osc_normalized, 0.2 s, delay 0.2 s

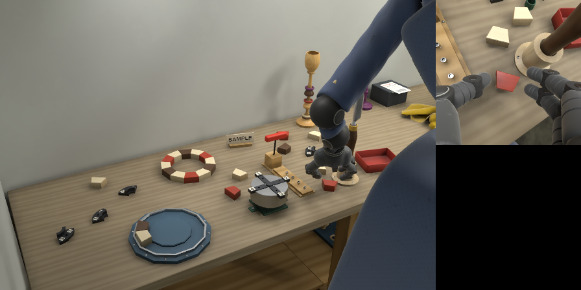R 619 -323 885, 38 -41 -83, -57 -81 15, 54, tips 0 -39 176, 15 38 178, -15 38 178. Base. Camera -275 655 1717, 74 -46 -49, -53 -85 0

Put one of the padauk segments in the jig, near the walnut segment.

[0.007, -0.009, -0.060, 0.000, 0.000, 0.000, 0.33, 0.000, 0.011, 0.000, 0.000, -0.007, 0.000, 0.000, -0.013, 0.000, 0.000, 0.000, 0.000]
